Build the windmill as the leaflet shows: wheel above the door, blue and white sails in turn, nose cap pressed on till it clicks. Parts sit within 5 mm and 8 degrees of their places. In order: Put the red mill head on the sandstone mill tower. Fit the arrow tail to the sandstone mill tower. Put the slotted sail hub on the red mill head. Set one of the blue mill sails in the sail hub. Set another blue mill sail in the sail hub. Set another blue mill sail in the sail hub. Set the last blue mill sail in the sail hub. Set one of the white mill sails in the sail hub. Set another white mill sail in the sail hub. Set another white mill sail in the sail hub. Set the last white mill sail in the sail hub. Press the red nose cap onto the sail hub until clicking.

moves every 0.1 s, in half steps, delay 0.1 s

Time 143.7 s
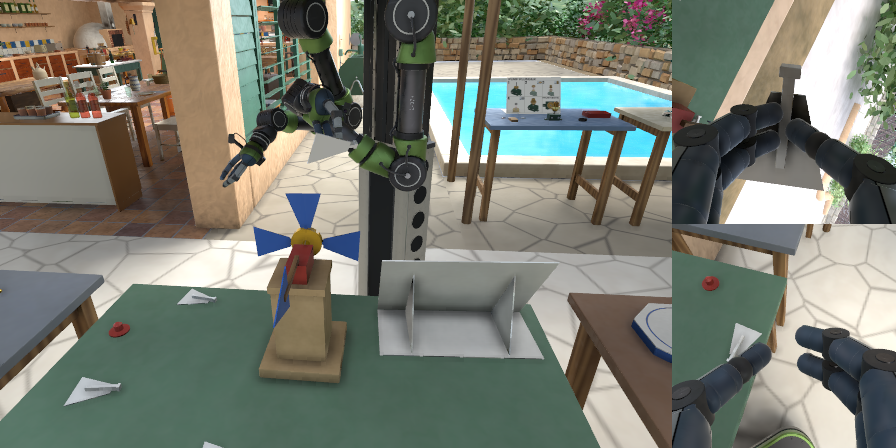C526 R413612559429570490478491597018t500482646i512517646m488517646e507581644 L500563483532554422528416453002t500510644i512491646m488491646e547594523

L486538554511542478500
L479544550513544481500
L476548547514544482500
L474554548513546481500
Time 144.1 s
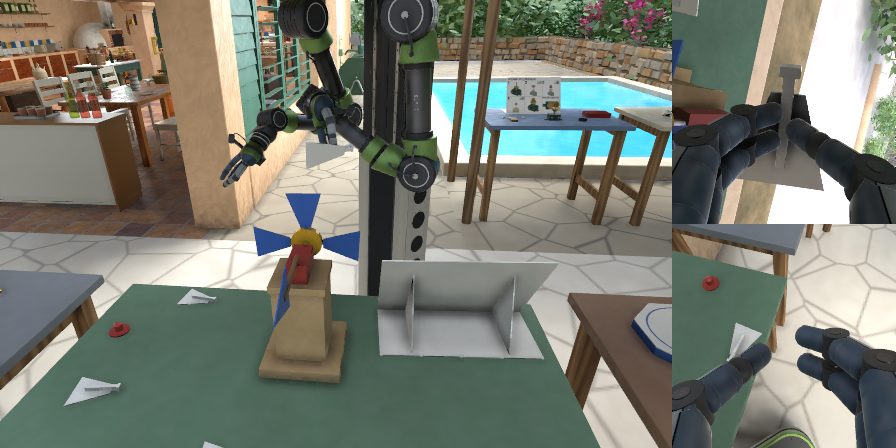C526 R413612559429570490478491597018t500482646i512517646m488517646e507581644 L497569492520555419506417445002t500510644i512491646m488491646e555593520

L471562549509544480500
L466576552504544476500
L459588554498542474500t500483492i500517492m500517492
L452602552490538473500
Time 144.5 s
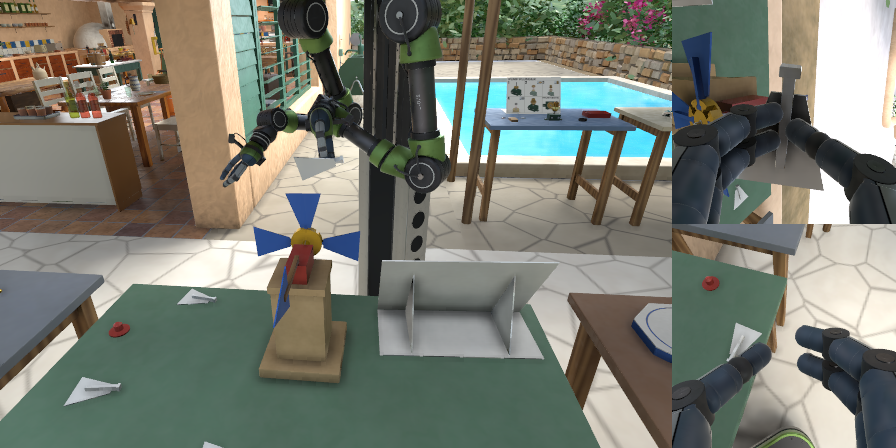C526 R413612559429570490478491597018t500482646i512517646m488517646e507581644 L491580500507557418481420443002t500510644i512491646m488491646e560592515

L448614550482532473500
L445624541475528473500
L445628533469524473500
L448628519466520476500
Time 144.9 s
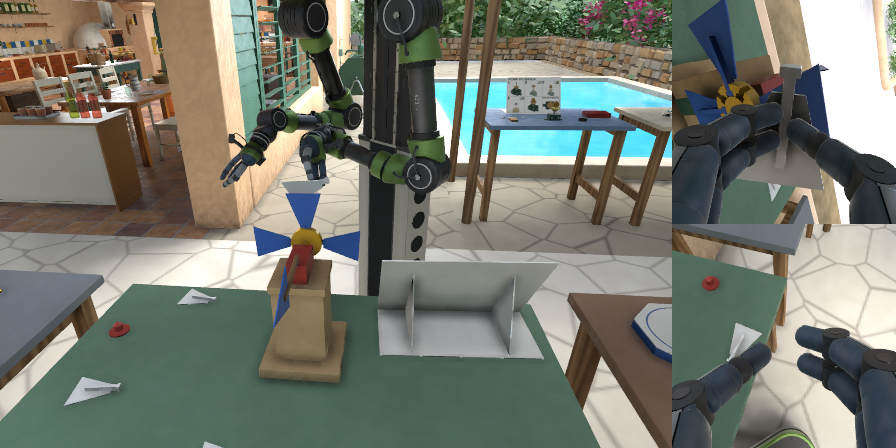C526 R413612559429570490478491597018t500482646i512517646m488517646e507581644 L482598508500547412459419457002t500510644i512491646m488491646e559592513

L451626509463518477500
L454626498464518476500
L459626489464520474500
L468626477465520472500
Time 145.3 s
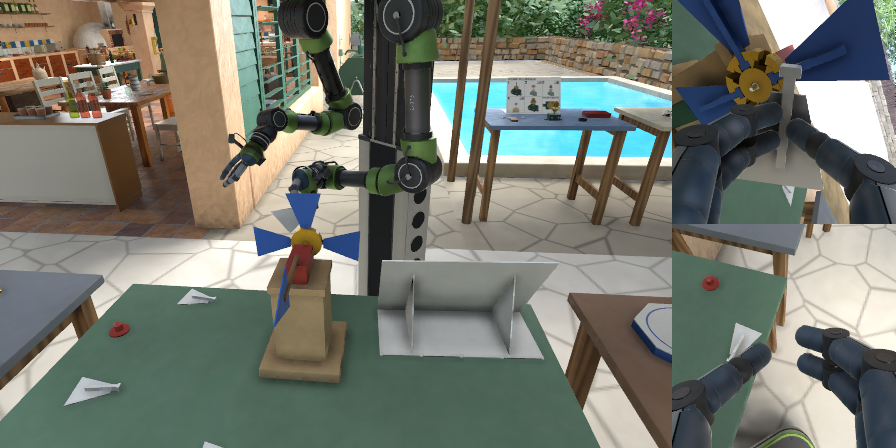C526 R413612559429570490478491597018t500482646i512517646m488517646e507581644 L474618509496527404445419479002t500510644i512491646m488491646e554593517

L476622465468522470500
L484602453475518475500
L490578446483514480500
L495546458
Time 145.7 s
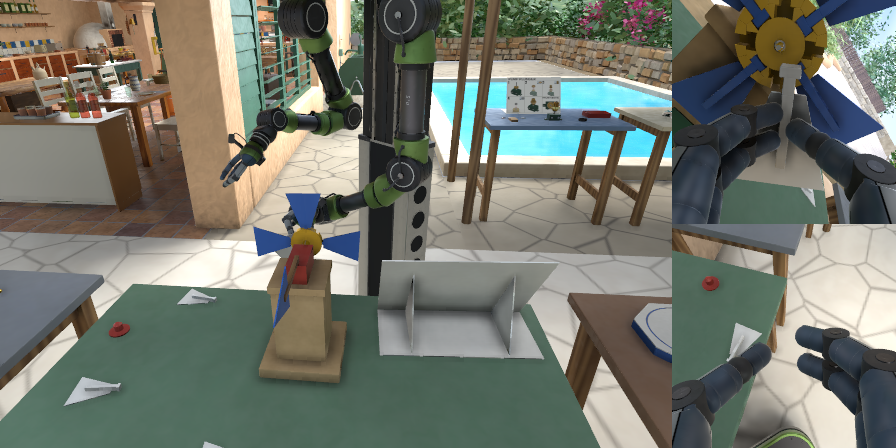C526 R413612559429570490478491597018t500482646i512517646m488517646e507581644 L469636503488511401432427500002t500510644i512491646m488491646e549593521

L499522477498506493500
L501508492
hold
hold
